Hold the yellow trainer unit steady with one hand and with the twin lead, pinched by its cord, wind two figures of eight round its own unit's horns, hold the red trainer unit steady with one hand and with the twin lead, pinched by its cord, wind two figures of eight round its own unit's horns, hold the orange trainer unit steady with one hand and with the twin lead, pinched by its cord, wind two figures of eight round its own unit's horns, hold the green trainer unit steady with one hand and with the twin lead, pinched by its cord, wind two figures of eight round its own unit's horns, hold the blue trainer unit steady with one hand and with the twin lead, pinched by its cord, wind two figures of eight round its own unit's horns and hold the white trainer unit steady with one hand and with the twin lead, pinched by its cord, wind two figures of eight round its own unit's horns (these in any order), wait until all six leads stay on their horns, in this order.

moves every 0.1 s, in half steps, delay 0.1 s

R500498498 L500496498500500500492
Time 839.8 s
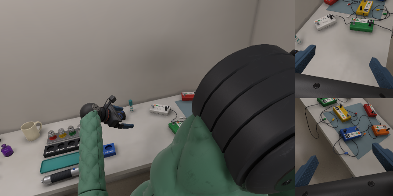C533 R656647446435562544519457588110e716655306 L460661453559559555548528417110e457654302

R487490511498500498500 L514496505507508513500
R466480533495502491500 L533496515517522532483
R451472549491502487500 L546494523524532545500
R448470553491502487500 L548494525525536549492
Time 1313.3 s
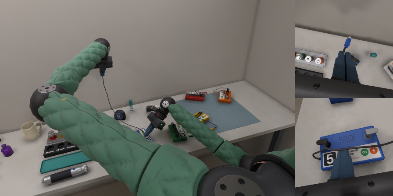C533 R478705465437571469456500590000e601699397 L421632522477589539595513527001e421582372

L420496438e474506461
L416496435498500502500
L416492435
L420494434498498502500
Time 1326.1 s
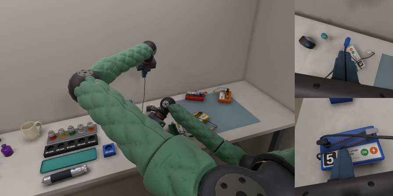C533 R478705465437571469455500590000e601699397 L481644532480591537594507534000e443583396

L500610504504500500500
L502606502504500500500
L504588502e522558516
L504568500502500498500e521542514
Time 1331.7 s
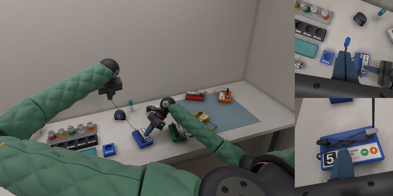C533 R478705465437571469455500590000e601699397 L443637463480590539592504539001e400582327

L605496460
L602502462500500498500
L606510465500500496500
L604524468e512502541
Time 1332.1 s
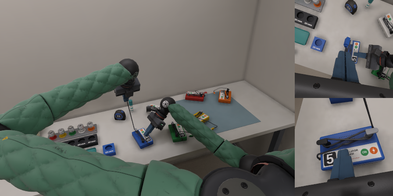C533 R478705465437571469455500590000e601699397 L464636454480590539592503540000e401581331

L601536472
L601540474498500498500
L595544476498500496500
L587556471
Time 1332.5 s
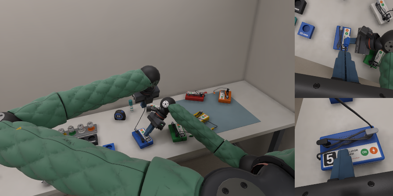C533 R478705465437571469455500590000e601699397 L485643448481590539592501540000e404582341

L578568464500498498500
L566574463500498498500e518536542
L560582464498498498500e516538540
L551588469498498498500e516546538
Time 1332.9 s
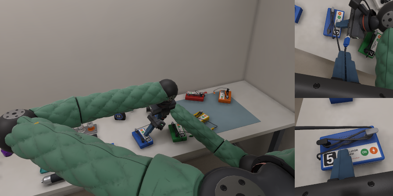C533 R478705465437571469455500590000e601699397 L501657441483591539591500541000e408588351

L543594474498498498500
L534600479498498498500
L526602485
L519602488500498500500
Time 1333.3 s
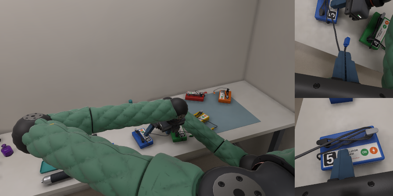C533 R478705465437571469455500590000e601699397 L510677436483591537590499543000e412598358

L515598489e514554518
L511584489e513542513
L509562493e509538507
L507534495e506526503
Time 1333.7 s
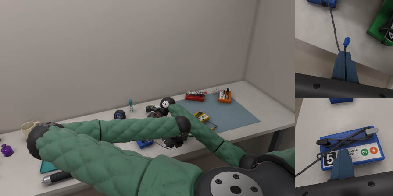C533 R478705465437571469456500590000e601699397 L513698434483591537590499543000e415609362

Le500508500
hold
hold
hold
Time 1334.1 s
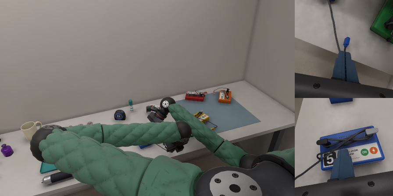C533 R478705465437571469456500590000e601699397 L513703433483591537590499543000e416612362

hold
L476496483
L449494467500498500500
L430492453500496500500
